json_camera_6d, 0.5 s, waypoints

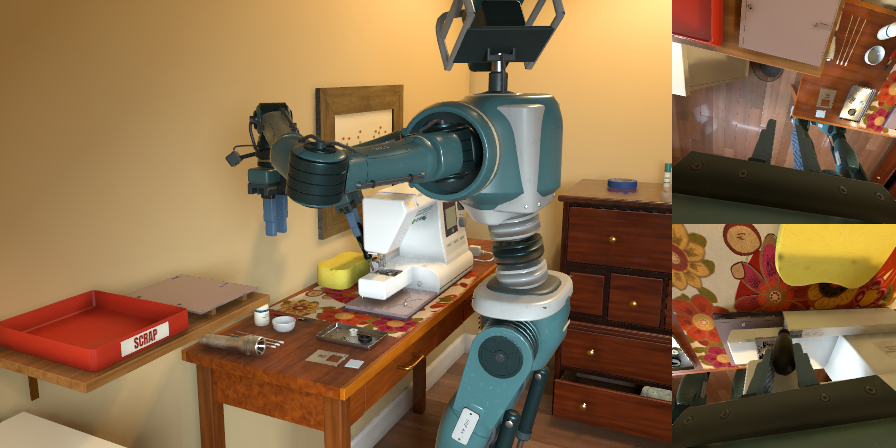R 64 19 1959, 34 92 18, 26 -28 92, 25. L -116 8 1325, 1 98 21, 51 -19 84, 23. Base. Camera 1382, -2 -98 -21
{"right": {"position": [0.064, 0.019, 1.959], "rotation": [-0.902, 0.269, 0.338, 0.262, -0.281, 0.923], "gripper": 0.025}, "left": {"position": [-0.116, 0.008, 1.325], "rotation": [-0.863, -0.096, 0.496, 0.505, -0.188, 0.842], "gripper": 0.023}, "base": [0.000, 0.000, 0.000]}

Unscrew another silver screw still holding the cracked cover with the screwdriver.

{"right": {"position": [0.064, 0.017, 1.959], "rotation": [-0.266, -0.093, 0.959, 0.904, -0.371, 0.214], "gripper": 0.000}, "left": {"position": [-0.115, 0.008, 1.325], "rotation": [-0.865, -0.093, 0.493, 0.501, -0.188, 0.845], "gripper": 0.023}, "base": [0.000, 0.000, 0.001]}
